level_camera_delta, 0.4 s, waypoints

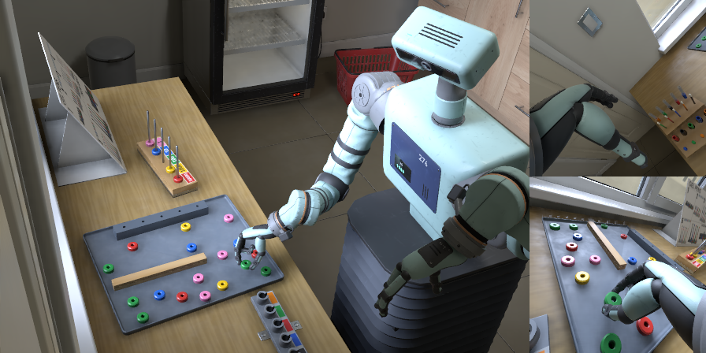R 20 1100 1062, -19 91 -38, -89 0 45, 10, tips 13 23 104, 13 54 105, 5 37 58. L 259 711 631, 0 100 0, 92 0 39, 81, tips 13 10 103, 18 -89 104, 3 -90 105. Base. Camera 1137, 4 62 79, 100 -6 0

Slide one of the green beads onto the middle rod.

R446460566500514500490t501513497i502487496m500500497 L500500500500500500500
